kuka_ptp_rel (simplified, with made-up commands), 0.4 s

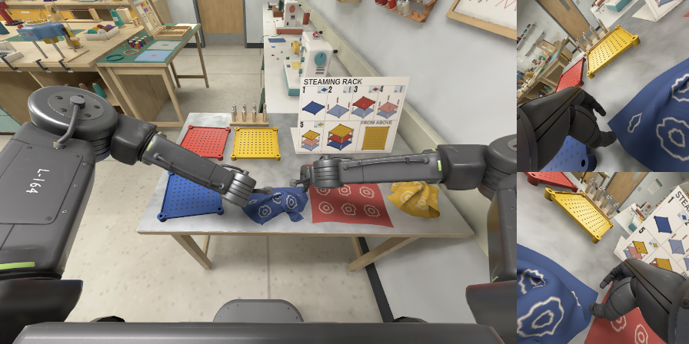R joints 93 45 -120 117 38 -60 93, 502 -156 48, -2 0 -100, 100 0 -2, 18, tips 13 18 104, 13 61 105, 5 37 63, -8 34 55, -18 33 50. L joints 99 19 -127 117 47 -74 127, 462 57 44, -2 -1 -100, -97 -24 2, 19, tips 12 -18 105, 13 -61 105, 5 -37 62, -8 -33 55, -18 -33 50. Torso joints 700. Base. Head 0 50. Camera 131 -1 565, 64 0 -77, 0 -100 0

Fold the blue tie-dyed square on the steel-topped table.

R: PTP_REL {A1 -3.36, A2 -0.74, A3 -0.18, A4 -2.46, A5 -3.17, A6 1.42, A7 1.07}
R: GRIP(17.6)
L: PTP_REL {A1 -2.93, A2 -0.92, A3 -0.79, A4 -1.79, A5 -2.68, A6 -0.30, A7 1.54}
L: GRIP(18.8)
